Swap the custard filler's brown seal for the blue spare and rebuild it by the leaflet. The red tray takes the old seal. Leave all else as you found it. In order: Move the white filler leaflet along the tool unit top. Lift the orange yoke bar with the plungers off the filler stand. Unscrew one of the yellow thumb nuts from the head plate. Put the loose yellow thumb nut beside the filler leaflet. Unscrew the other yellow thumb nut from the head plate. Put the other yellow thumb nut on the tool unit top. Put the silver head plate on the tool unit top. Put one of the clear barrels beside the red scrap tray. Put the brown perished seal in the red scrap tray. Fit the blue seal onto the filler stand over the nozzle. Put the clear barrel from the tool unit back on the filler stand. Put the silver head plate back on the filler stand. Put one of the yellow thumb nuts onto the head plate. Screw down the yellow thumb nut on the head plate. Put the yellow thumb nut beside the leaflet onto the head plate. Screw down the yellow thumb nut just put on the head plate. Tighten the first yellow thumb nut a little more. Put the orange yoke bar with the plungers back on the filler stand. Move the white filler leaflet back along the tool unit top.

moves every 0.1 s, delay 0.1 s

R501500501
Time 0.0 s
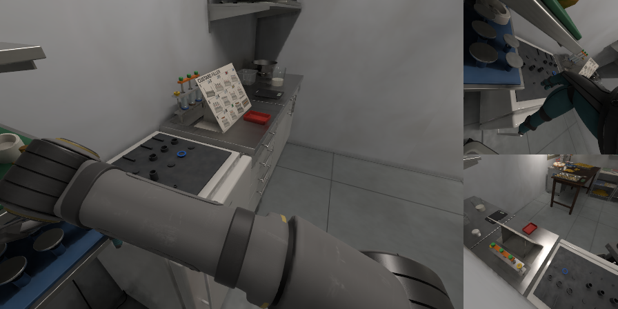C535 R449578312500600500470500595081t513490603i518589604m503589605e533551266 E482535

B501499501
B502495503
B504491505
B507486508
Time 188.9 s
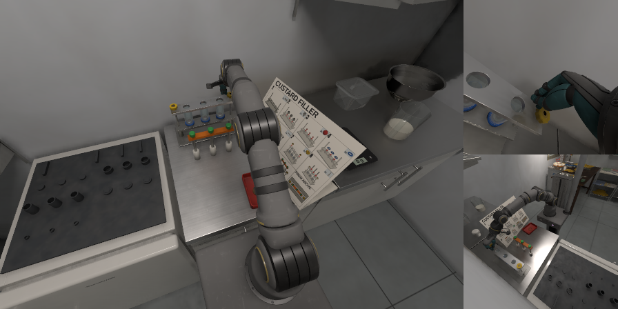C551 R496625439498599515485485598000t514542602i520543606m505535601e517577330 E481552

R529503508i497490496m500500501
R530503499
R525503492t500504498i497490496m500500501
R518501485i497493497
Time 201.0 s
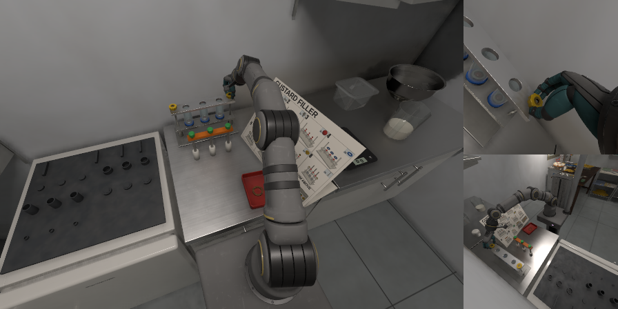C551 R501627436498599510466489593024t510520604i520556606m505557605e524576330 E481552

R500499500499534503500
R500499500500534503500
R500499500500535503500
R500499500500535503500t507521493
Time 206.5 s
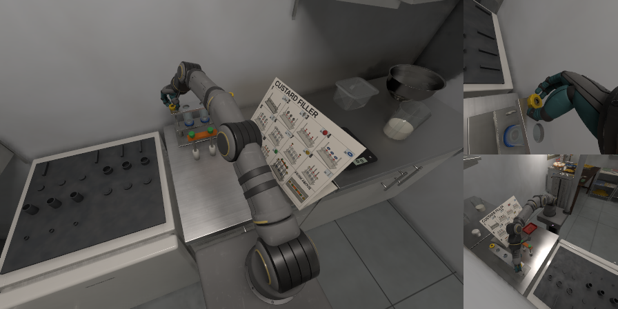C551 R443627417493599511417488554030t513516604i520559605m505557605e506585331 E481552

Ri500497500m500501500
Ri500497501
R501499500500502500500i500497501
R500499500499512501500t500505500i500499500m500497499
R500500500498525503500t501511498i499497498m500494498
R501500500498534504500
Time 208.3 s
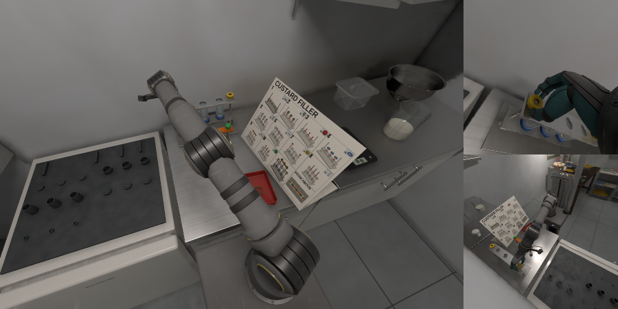C551 R443627417494599511495488599028t509517604i520557605m505558605e490581318 E481552

Rt502495500i500507500m500507500
R501500500t502495500m500507500
Rt502497500i500505500
hold
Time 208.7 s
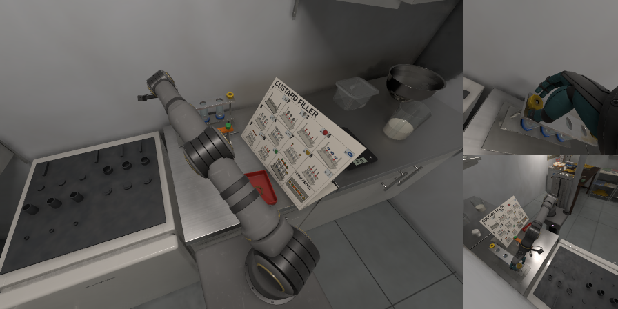C551 R443627417494599512496488599039t511513604i520564605m505564605e490581318 E481552

R501500500500497500500
R501500500501483498500
R501501500502466496500
R502500500503455495500
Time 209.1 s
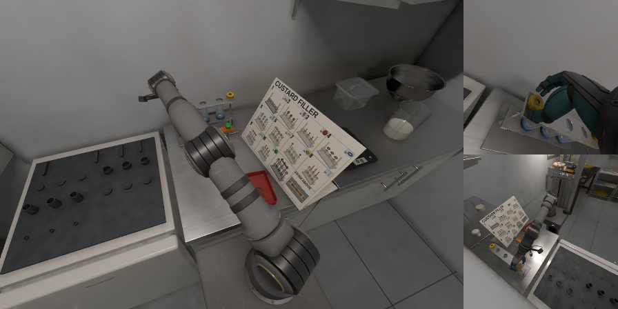C551 R443627417494599511483488598041t512512604i520565605m505566605e494578319 E481552

R501499500503451495500t501500500
R500498501503450495500
R500497501503453496500
R502497502502467498500
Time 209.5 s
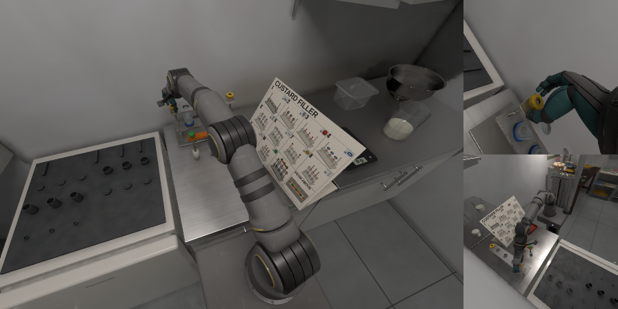C551 R442627417495599511430489570041t512512604i520565605m505566605e505582328 E481552

hold
hold
Rt500503500i500498500m500497500
Rt500505500i500496500m500495500
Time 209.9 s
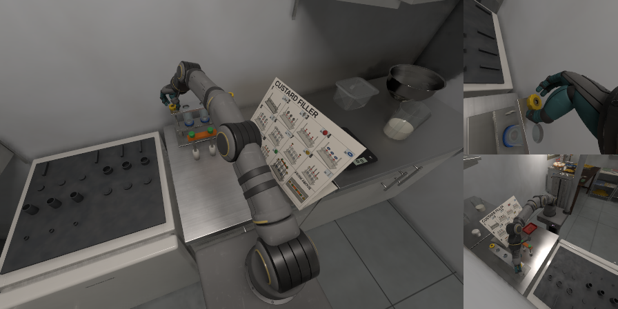C551 R443626417494599511416489554041t513512604i520565605m505566605e506586331 E481552

R501500500i500496500
Rt500504500i500496500m500495500
Rt500503500i500496500m500495500
Rt500498500m500495500
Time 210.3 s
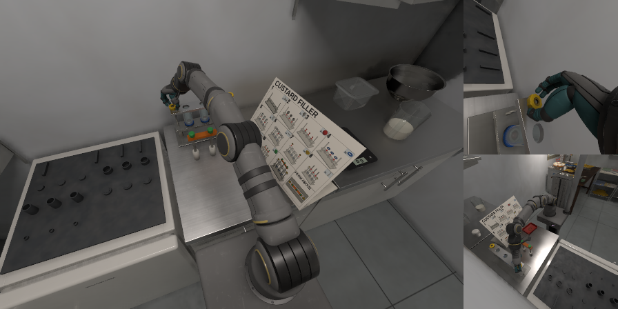C551 R443627417494599511416489554031t513516604i520561605m505560605e506586331 E481552

Ri500497500m500495500
Ri500497500m500498500
Ri500497501m500501500
Ri500497501m500501500
R501500500500502500500i500496500
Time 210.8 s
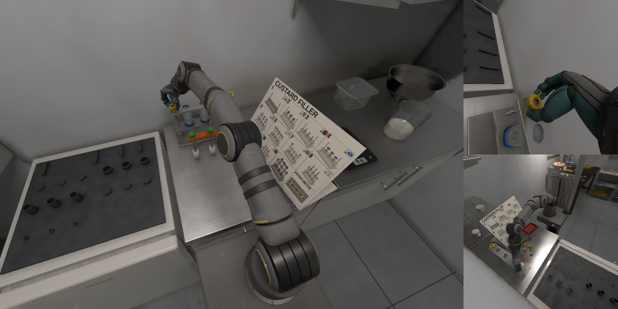C551 R443627417494599511416489554030t512514604i520556606m505558605e506586331 E481552

R501500500499513502500t501508500i499497499m500495499
R501500500498525503500t501516497i499494497m500491497
R501499499498534504500t502519496i499492497m500490496
R501499500498536504500t502515497i499493498m500493497
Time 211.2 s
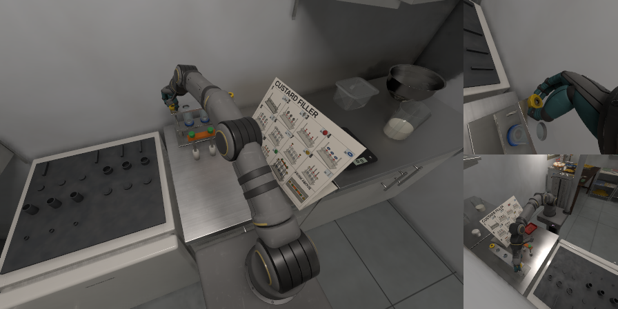C551 R443627417494599511433488573025t510518604i520555605m506556605e504579327 E481552

R501499500498537504500t505516497i498492498m499491497
R501499500498538504500t507518496i498492498m499490496
R501498500498538504500t508519495i498491497m499489496
R501498500498536504500
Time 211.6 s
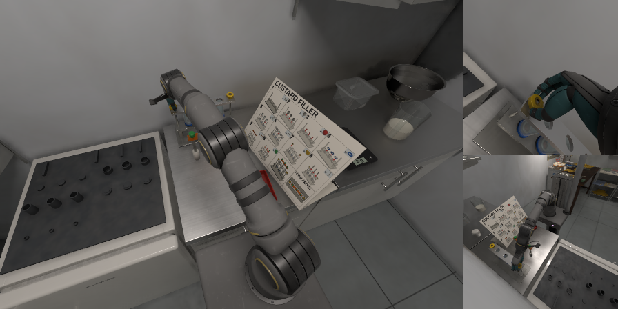C551 R443627417493599511468488594024t509519604i520555605m506556605e497577321 E481552

R501498500499525503500
Rt507514497i499493498m499491497
Rt503505499i500498499m500497499
Rt500499500i500501500m500501500
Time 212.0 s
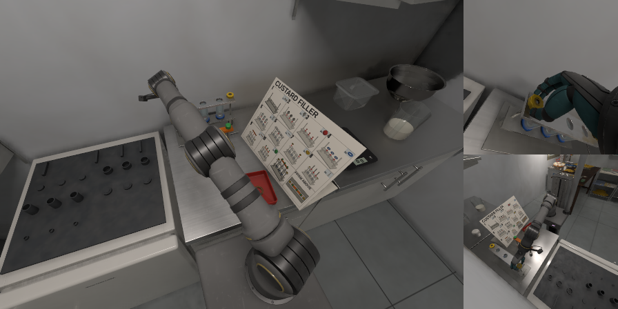C551 R443627417493599511495488599025t508518604i521555605m506557605e491580318 E481552

Rt501499500i500502500
Rt501498500i499502500m500502500
Rt501498500i500502500m500502500
Rt501494500i500507500m500507499
Rt503494500i500508500m500508499
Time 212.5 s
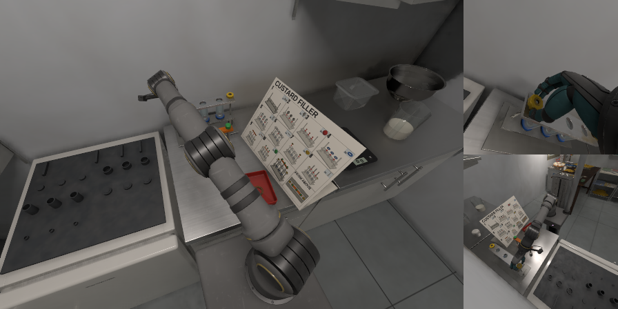C551 R443627417493599511495488599032t509515604i520559605m506560605e490580318 E481552

Rt503497501m500506500
hold
Rt502501500
hold
Rt501501500
hold
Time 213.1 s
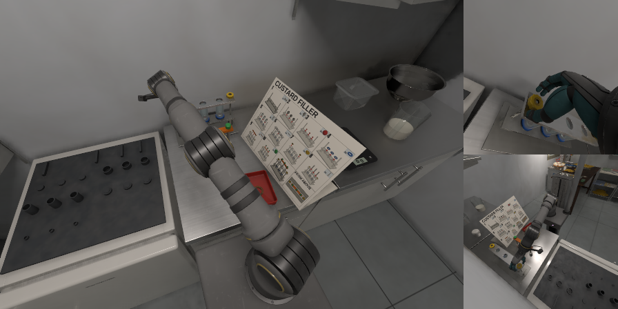C551 R443627417493599511495488599041t512513604i520566605m506566605e490580318 E481552

hold
R501490500
R502481499t500497500i500503500m500502500
R511476494501498499500e504481489
R522478486501496499500e509465478
R535487477502494499500
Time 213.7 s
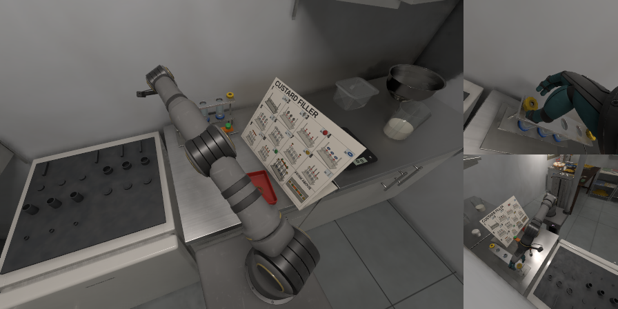C551 R445621416494599512494488599045t512511604i520568605m506568605e492574315 E481552

R543496471502493499500
R548503468503492498500
R549506467503491498500
R548507467502491498500
